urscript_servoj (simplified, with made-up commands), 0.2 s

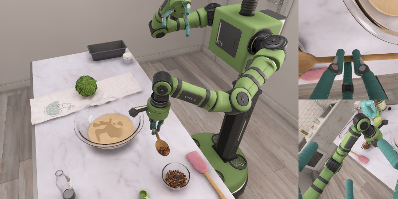R joints 75 14 -31 121 -114 83 33, 436 76 454, 44 84 -32, 86 -49 -11, 102. L joints 66 28 -43 68 56 -107 -134, 600 235 120, 8 -6 -100, 36 -93 8, 17. Torso joints 802. Camera 855 798 794, -29 -71 -64, -92 38 0
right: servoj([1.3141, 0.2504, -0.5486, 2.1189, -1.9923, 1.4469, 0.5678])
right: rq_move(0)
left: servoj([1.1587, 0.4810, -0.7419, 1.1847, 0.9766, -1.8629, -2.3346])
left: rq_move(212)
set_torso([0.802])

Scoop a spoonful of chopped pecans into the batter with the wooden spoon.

right: servoj([1.3141, 0.2508, -0.5477, 2.1185, -1.9913, 1.4468, 0.5670])
left: servoj([1.2706, 0.3512, -0.8510, 1.0936, 1.0417, -1.8511, -2.4000])
left: rq_move(252)
